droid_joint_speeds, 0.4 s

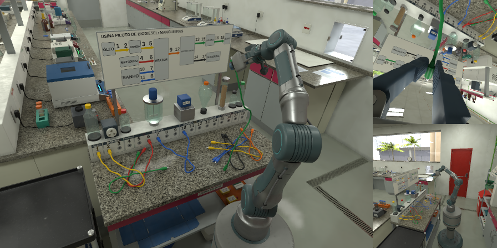R joints 23 -22 88 35 71 -40, 418 -23 609, 78 25 -58, -31 95 -1, 15. Torso joints 97. Base. Camera -462 527 962, 78 -30 -55, -34 -94 4

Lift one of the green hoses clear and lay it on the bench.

[-0.36, -0.01, 0.38, 0.08, 0.09, -0.46, 1.00, 0.000, 0.000, 0.000, 0.000]
